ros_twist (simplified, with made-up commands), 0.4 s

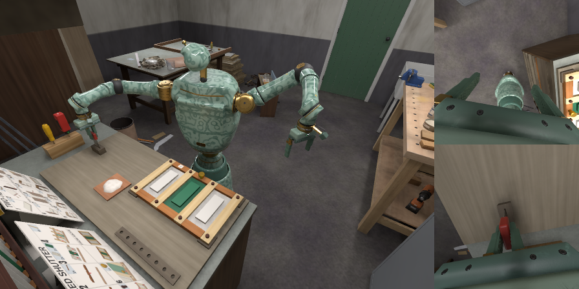R 429 -529 126, 0 2 -100, 97 -25 -1, 15. L 283 537 218, 0 0 -100, 70 -71 0, 110. Base. Camera 1123 444 827, -75 -26 -61, -34 94 1

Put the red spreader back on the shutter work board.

right_twist: {linear: {x: 0.000, y: -0.001, z: -0.021}, angular: {x: 0.01, y: 0.00, z: -0.01}}
right_gripper: {position: 0.008}
left_twist: {linear: {x: 0.000, y: 0.000, z: 0.000}, angular: {x: 0.00, y: 0.00, z: 0.00}}
left_gripper: {position: 0.110}
cmd_vel: {linear: {x: 0.000, y: 0.000}, angular: {z: 0.000}}
